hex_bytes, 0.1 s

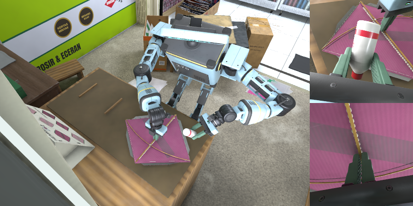R 15 1004 616, 0 100 -1, 81 0 -59, 4. L 208 928 592, -80 56 -24, -28 0 96, 36. Base. Camera 1034, 1 75 66, 100 -1 0

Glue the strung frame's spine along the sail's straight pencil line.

7FB7F9827800800800FFB800800800800800800FFF800800800
